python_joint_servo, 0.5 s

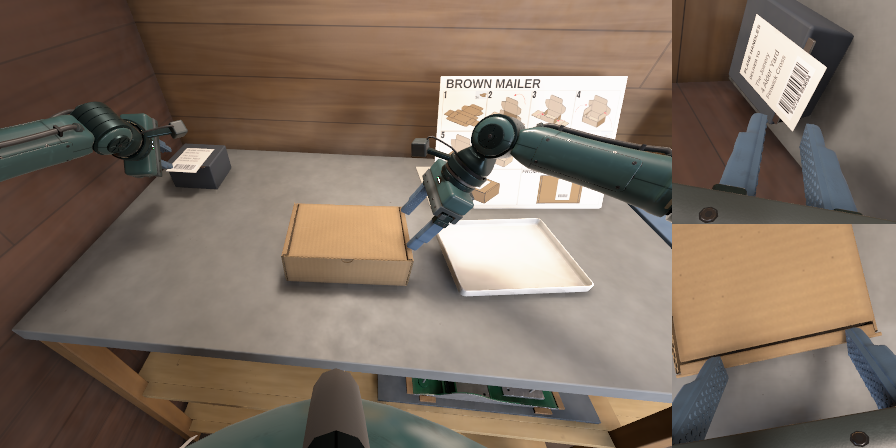R joints 83 43 -89 85 106 -67 -50, 527 -145 85, 3 47 -88, 100 -5 0, 88. L joints 91 51 -101 74 58 -43 -42, 693 380 135, 74 11 -67, -66 -8 -75, 26. Torso joints 402. Base. Head 0 43. Camera 110 -1 475, 73 0 -68, 0 -100 0
right.servo_j([1.451, 0.758, -1.547, 1.491, 1.854, -1.173, -0.867])
right.gripper.move(0.088)
left.servo_j([1.594, 0.886, -1.758, 1.298, 1.020, -0.752, -0.727])
left.gripper.move(0.026)
torso.move(0.402)
base.move(0.000, 0.000, 0.000)
head.move(0.000, 0.752)

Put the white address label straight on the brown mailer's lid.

right.servo_j([1.438, 0.753, -1.562, 1.499, 1.824, -1.144, -0.852])
left.servo_j([1.102, 0.913, -1.392, 1.347, -0.091, -0.537, -0.015])
